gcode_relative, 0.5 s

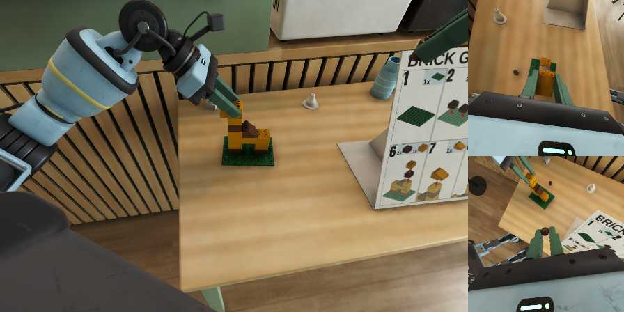R 532 -61 326, 14 48 -87, 96 -28 0, 14. L 563 195 143, 26 -63 -73, -92 -39 1, 31. Base. Camera 212 32 436, 59 27 -76, 42 -91 0

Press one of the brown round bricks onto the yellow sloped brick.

T1 G91 G1 X0.0 Y0.0 Z0.0 A0.0 B0.0 C0.0 S0.0
T2 G91 G1 X0.5 Y-2.6 Z-7.2 A4.6 B1.8 C0.3 S0.0
